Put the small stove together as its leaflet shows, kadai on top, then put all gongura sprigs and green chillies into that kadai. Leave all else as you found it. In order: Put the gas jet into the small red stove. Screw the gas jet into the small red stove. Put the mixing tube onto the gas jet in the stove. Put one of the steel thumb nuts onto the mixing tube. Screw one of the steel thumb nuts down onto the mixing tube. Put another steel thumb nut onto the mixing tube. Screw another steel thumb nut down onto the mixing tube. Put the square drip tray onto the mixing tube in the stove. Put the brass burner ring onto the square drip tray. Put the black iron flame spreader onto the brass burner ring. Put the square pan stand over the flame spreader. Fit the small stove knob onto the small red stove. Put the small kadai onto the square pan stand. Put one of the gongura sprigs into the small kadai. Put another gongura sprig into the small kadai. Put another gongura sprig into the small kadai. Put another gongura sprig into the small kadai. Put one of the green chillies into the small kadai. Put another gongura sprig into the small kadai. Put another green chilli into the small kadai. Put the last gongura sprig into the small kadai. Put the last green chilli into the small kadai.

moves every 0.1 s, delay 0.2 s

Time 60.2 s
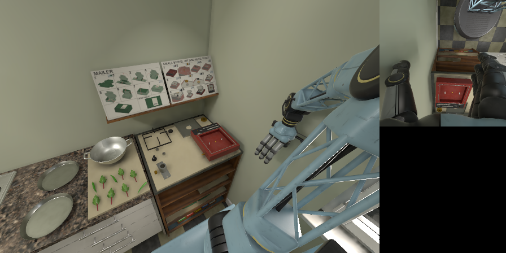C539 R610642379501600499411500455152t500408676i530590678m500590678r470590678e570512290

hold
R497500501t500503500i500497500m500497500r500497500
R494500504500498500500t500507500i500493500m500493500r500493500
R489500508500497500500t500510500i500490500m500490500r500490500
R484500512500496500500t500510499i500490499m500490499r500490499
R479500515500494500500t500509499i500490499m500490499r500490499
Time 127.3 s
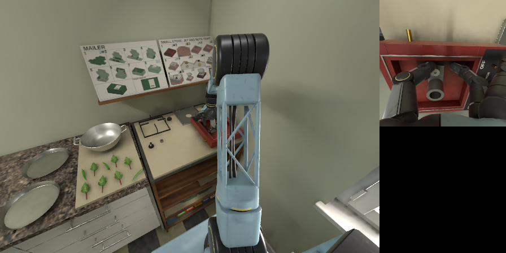C539 R529657445497600506458493590034t500471676i530625657m500528678r470625657e528524344

R517501481t500499500
R514500498t500497500
R513502507t500497501
R516501507m500497500
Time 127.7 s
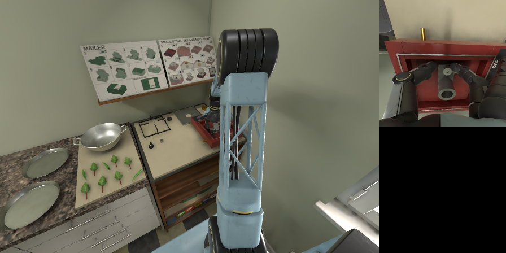C539 R534657438496600507457492590033t500473675i530625657m500529678r470625657e530521340

R517500504m500495500
R514500505t500499500m500493499
R502499516m500492499
R489497527m500496499
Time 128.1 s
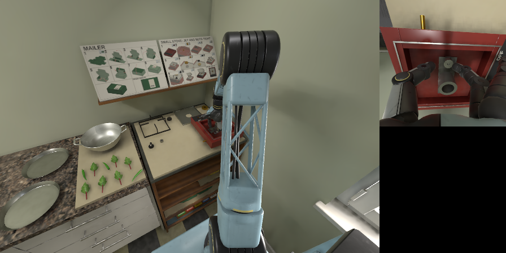C539 R539657441496600507456492590039t500470676i530625657m500533679r470625657e532522342

R484498520m500501500
R486499502
R487499492
R484500493
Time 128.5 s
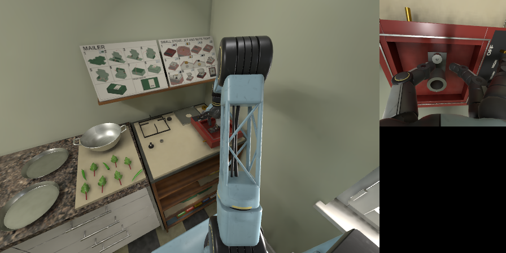C539 R538657448497600506457493590034t500469676i530625657m500526678r470625657e531525346

R483501496t500503500
R485501495
R496502484t500506499
R508503474t500506499
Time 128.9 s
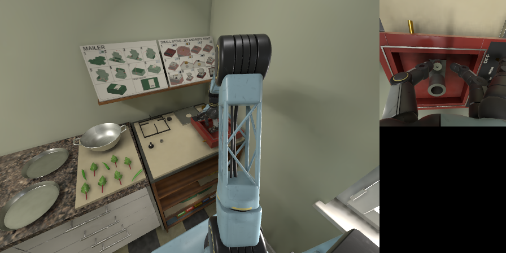C539 R532656446497600506457493590039t500465677i530625657m500528678r470625657e529524345

R515502480t500502499
R514501497
R514501507t500499500
R517501507
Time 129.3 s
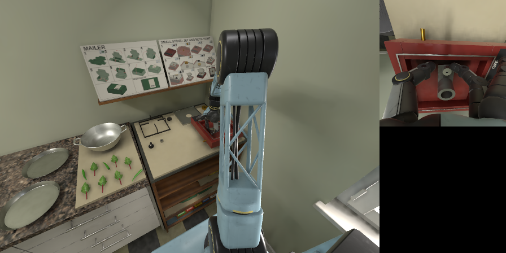C539 R534657438497600507457492590034t500471676i530625657m500529678r470625657e530521340

R517500504m500496499
R514500505m500493498
R503498516
R490497527m500495499
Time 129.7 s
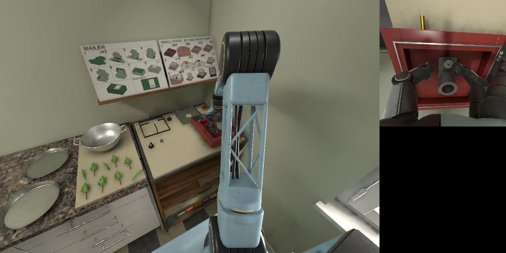C539 R539657441496600507456493590039t500470676i530625657m500533679r470625657e532522342

R484498520m500500501
R486499503
R487499492
R483501493m500501500
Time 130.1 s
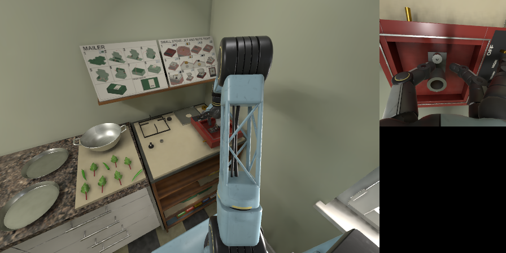C539 R538657448497600506457493590033t500470676i530625657m500526678r470625657e531525346

R482501495
R485501495t500505500
R497502484t500506499
R509503474t500506499
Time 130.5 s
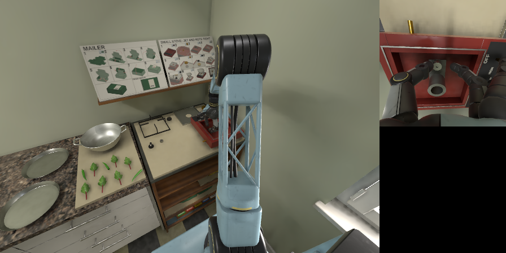C539 R533656446497600506457493590039t500466676i530625657m500528678r470625657e529524345

R515502480t500502500
R514501497t500499500
R514501507
R516501507t500499500
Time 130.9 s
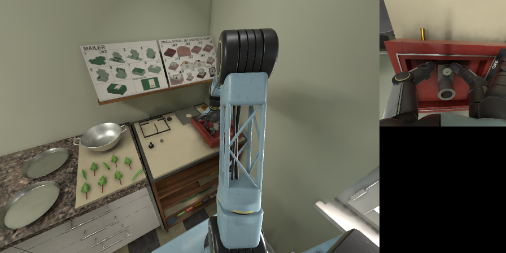C539 R533657439497600507457493590034t500471676i530625657m500528678r470625657e530521340

R517500504m500496499
R514500505m500493499
R503498516
R490497527
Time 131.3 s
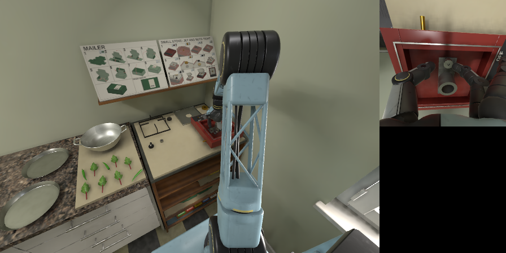C539 R539657441496600507456493590039t500470676i530625657m500533679r470625657e532522342

R484499520m500500499
R486500503m500501500
R487499492
R484500493
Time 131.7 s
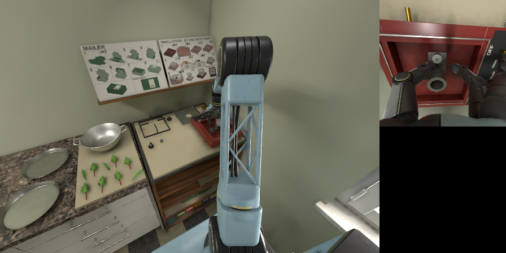C539 R538657448497600506457493590034t500469676i530625657m500526678r470625657e532525346

R483501495m500501500
R484501496t500505499
R489500498t500506499
Rt500506499
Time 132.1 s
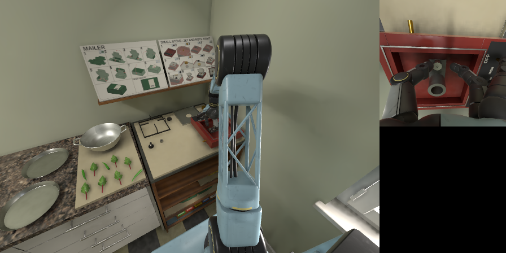C539 R532656446497600506457493590038t500466677i530625657m500528678r470625657e529524345

Rt500505499
Rt500504499
R501500498
R507502486
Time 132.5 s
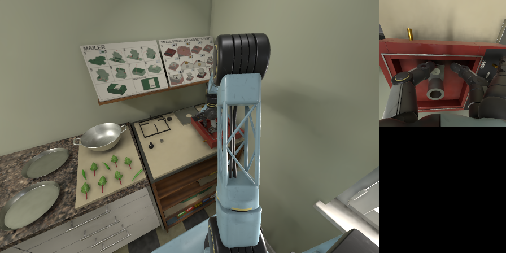C539 R530656445497600506457493590035t500470676i530625657m500528678r470625657e528523344

R513503475
R515502481t500499500
R514500497t500498500
R514501507
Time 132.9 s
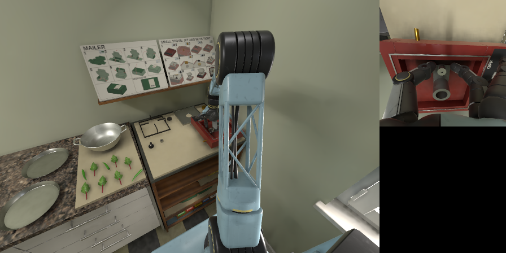C539 R532657441497600506457493590033t500472675i530625657m500528678r470625657e530521341

R516501508m500497500
R517501505
R514501505m500494499
R503499516m500493499
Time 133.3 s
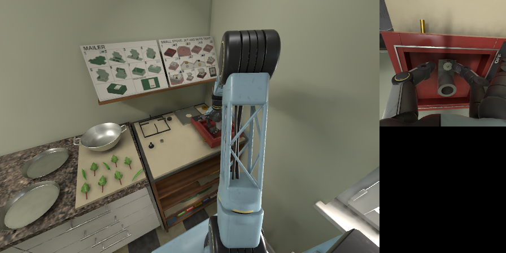C539 R538657440496600507457492590038t500471675i530625657m500532679r470625657e532522341

R490497526m500497499
R484498519m500501500
R486499503
R487499493
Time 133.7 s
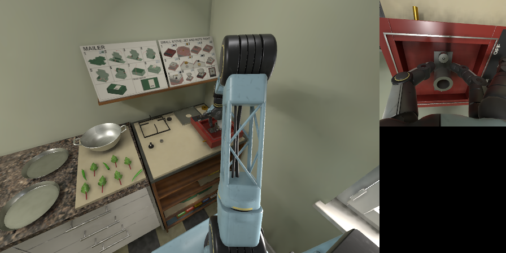C539 R540657445496600506457493590033t500470675i530625657m500527678r470625657e532524346

R484500493
R482501495t500502500
R484501495
R496503484t500505500
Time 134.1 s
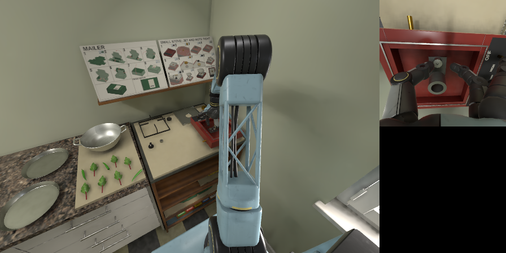C539 R535656447497600506457493590037t500467676i530625657m500528678r470625657e530524345

R509503474t500505500
R515502480t500502500
R514500497
R513501507t500499500
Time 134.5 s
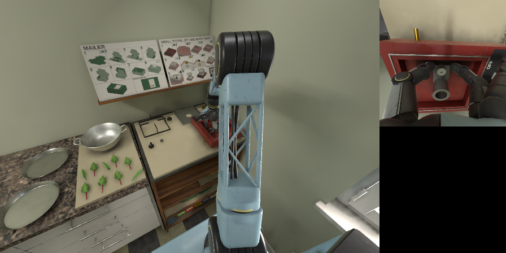C539 R532657440497600506457493590034t500470676i530625657m500528678r470625657e529521341

R516501507m500498500
R517501505
R515500505m500494499
R503499516
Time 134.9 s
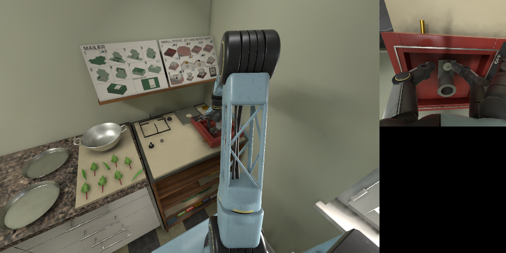C539 R537657440496600507457492590038t500470676i530625657m500532679r470625657e532522341

R490497526
R484498520m500501500
R486499503m500501500
R487499493
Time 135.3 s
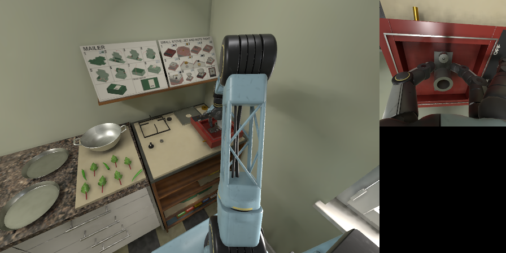C539 R539657447496600506457493590033t500470676i530625657m500527678r470625657e532524346

R484500493
R482501495
R484501494t500505499
R496502484
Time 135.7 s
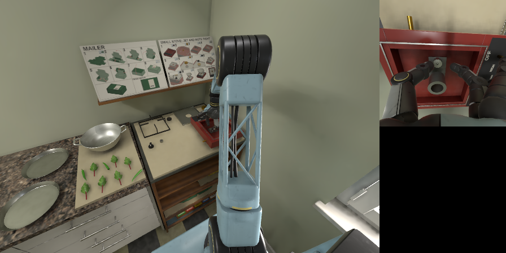C539 R534656446497600506457493590038t500466677i530625657m500528678r470625657e530524345

R510503474t500506498
R516502481t500502499
R514501497t500499500
R513501507t500499501
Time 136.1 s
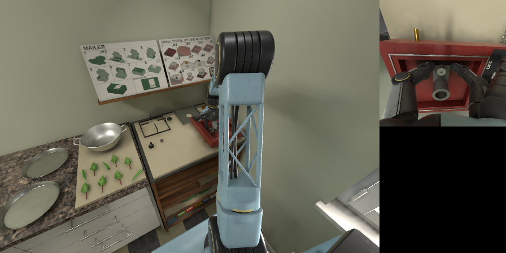C539 R531657441497600506457493590035t500470676i530625657m500528678r470625657e530521341

R516501507
R517500504
R514500505m500495499
R503499516m500494499
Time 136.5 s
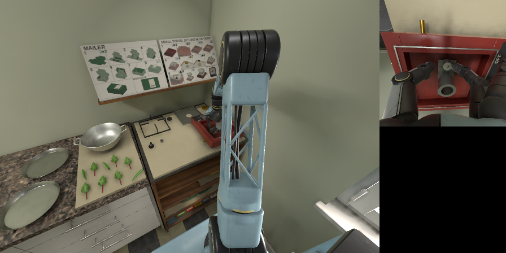C539 R537657440496600507457493590038t500470676i530625657m500532678r470625657e532522341

R490497527
R484498519m500499500
R486499502m500501501
R487499493m500501500
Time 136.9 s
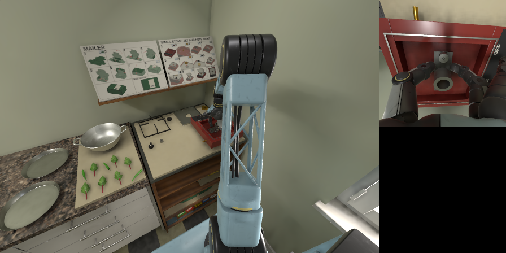C539 R539657447496600506457493590033t500470676i530625657m500527678r470625657e532524346

R484500494m500501500
R483501495t500502499
R483501496
R489501498t500505498
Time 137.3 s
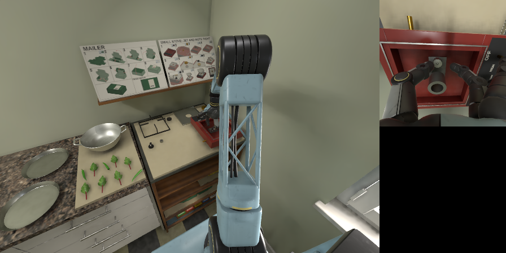C539 R534656446497600506457493590038t500466677i530625657m500528678r470625657e530524345

Rt500505499
Rt500505499
hold
R501500498
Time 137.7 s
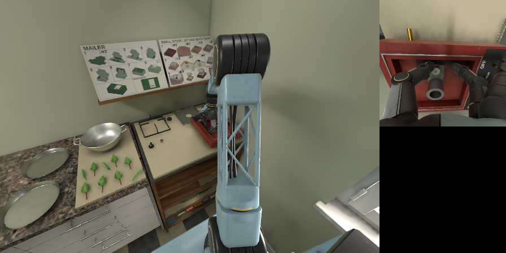C539 R530656445497600506457493590036t500469676i530625657m500528678r470625657e528523344

R507502486
R513504475
R515503482t500499500
R513500498t500498501
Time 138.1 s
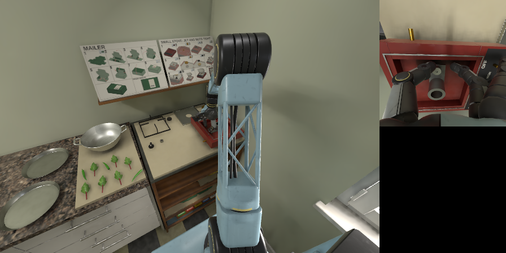C539 R531657443497600506457493590033t500472675i530625657m500528678r470625657e529523343

R513501507
R515501506m500498500
R516500504500501499500t500499500
R515500506m500494499
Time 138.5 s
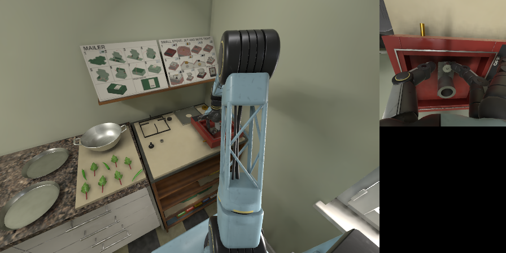C539 R536657440496600507457492590037t500471676i530625657m500531678r470625657e531521341

R503499517e496507512
R490497527
R484498519m500501500
R486499502m500501500
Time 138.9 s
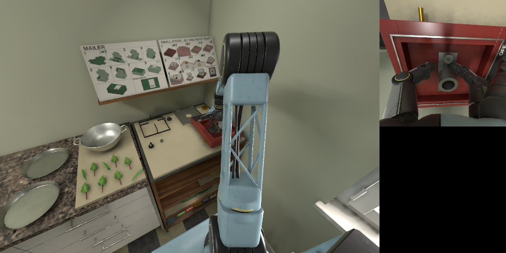C539 R540657444497600507457493590034t500470676i530625657m500528678r470625657e532523344

R487499493
R483500493
R482501495
R484502494t500505499
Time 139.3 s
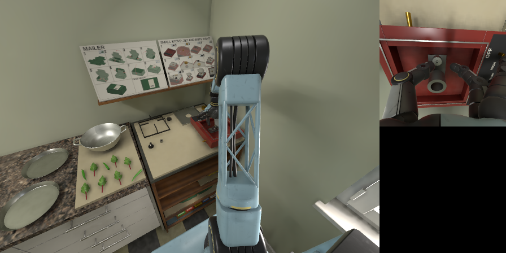C539 R536656448498600506457493590036t500469676i530625657m500528678r470625657e529524346

R497503483t500506499
R510503472t500506499
R516501478t500502500
R515500496t500499500
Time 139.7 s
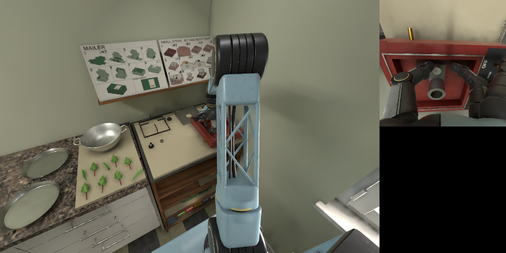C539 R530657444498600506457493590036t500468676i530625657m500528678r470625657e528523343

R514502507
R516501507
R517501504m500495499
R515501506m500493499
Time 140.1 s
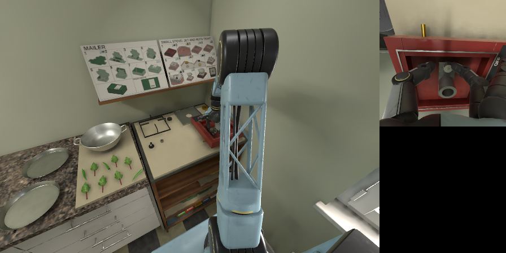C539 R536657439497600507457492590038t500470676i530625657m500532678r470625657e530521340

R502499519m500492499
R488497531m500493499
R482499523m500499500
R485500504m500502500
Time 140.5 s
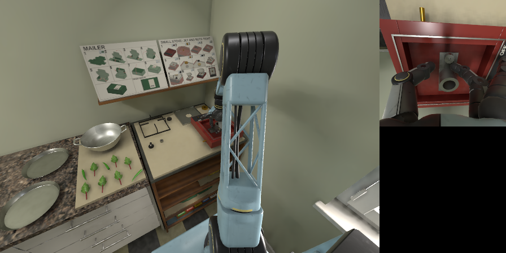C539 R541657443497600507457493590035t500470676i530625657m500528678r470625657e531523344

R486499493
R483500493
R481501495t500504499
R482502494t500507499
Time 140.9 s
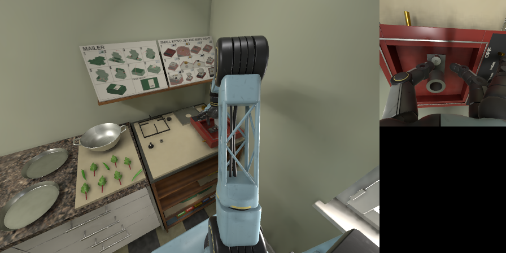C539 R535656448498600506457493590038t500466676i530625657m500527678r470625657e529525347

R495504482t500509499
R512504470t500509499
R519501477t500503500
R516500495t500499500
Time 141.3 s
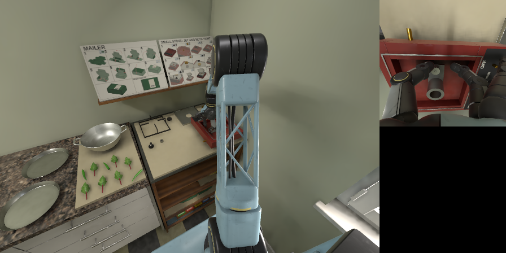C539 R530657443498600506457493590036t500469676i530625657m500528678r470625657e528523343

R513502506m500499500
R516501507t500498500
R518501504m500496500
R516501506m500493499
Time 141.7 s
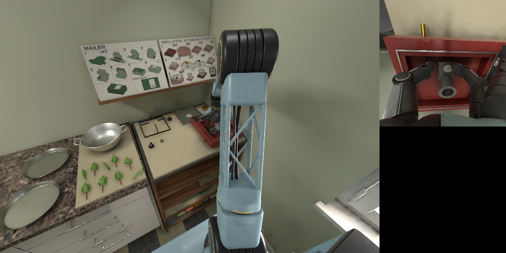C539 R536657439497600507457492590037t500471676i530625657m500531678r470625657e530521340

R501499519m500492499
R487497531
R482499523m500499500
R485500504m500502500
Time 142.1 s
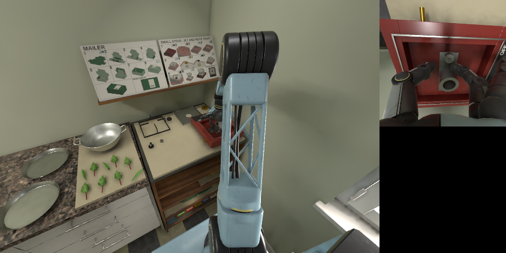C539 R541657442497600507457493590035t500470676i530625657m500529678r470625657e532523344

R486499493
R482500492
R480502493
R480503492500500501500t500504500
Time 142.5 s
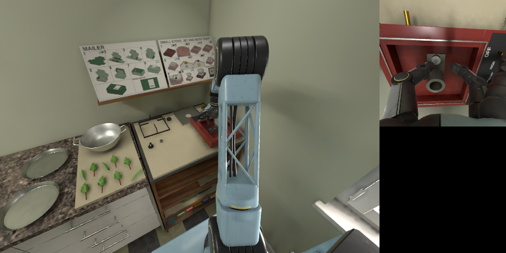C539 R535656448498600507457493590036t500468676i530625657m500527678r470625657e529525347

R488504496t500505500
R497502499
Rt500501500
R501499500
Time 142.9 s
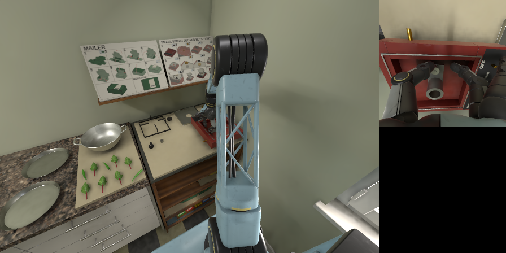C539 R529657445498600506457493590035t500469676i530625657m500528678r470625657e527524345

R500498500
R494486499500503500500
R484474496500507500500
R463476491499514501500
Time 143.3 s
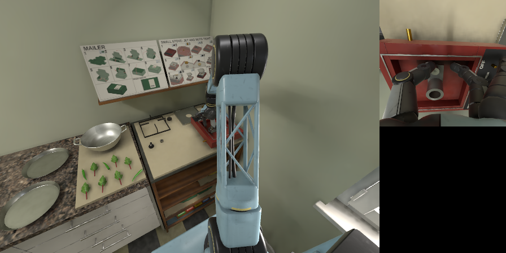C539 R529657445497600506457493590034t500470676i530625657m500528678r470625657e527523344

R444487488497522501500
R433497486496526501500
R431499486497527501500
R433500485497527501500
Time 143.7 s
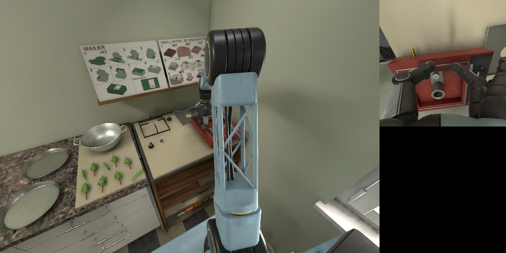C539 R519648443497600506471493595034t500470676i530625657m500528678r470625657e521521339

R433501485497527500500
R432506485497526500500
R432510485498525500500
R435516486498523500500
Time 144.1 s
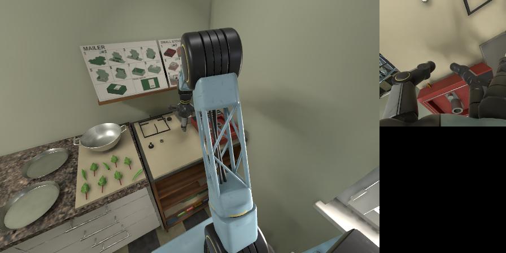C539 R487648436498600502516498599034t500470676i530625657m500528678r470625657e508521336

R439522487498520500500
R450523490499516501500
R464519492499511501500
R482510496500506501500
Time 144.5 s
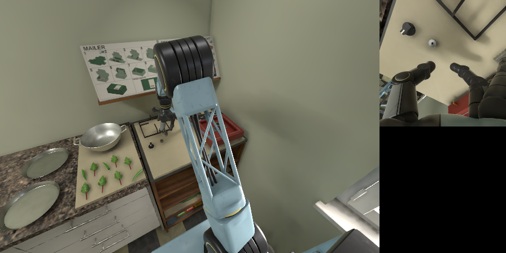C539 R460654430500600499548501588034t500470676i530625657m500528678r470625657e493526337

R494504499
hold
hold
R501510500
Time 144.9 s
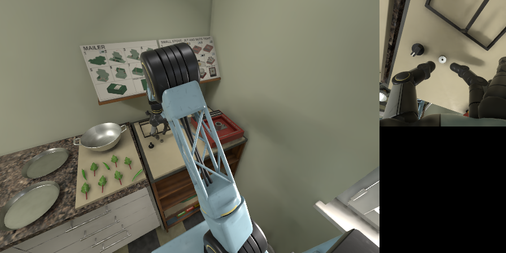C539 R450660428499600499557501582034t500470676i530625657m500528678r470625657e487529337

R501519499499499500500
R501521499
R500516500
R500513499
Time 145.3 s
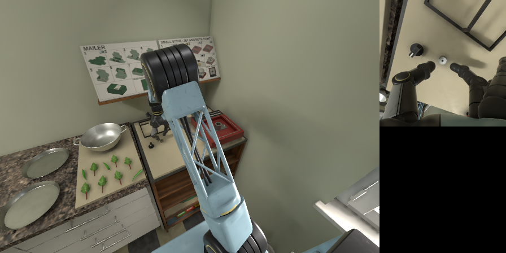C539 R450663427499600499556502583034t500470676i530625657m500528678r470625657e487530339

R500513500
R500509500
hold
Rt500499500
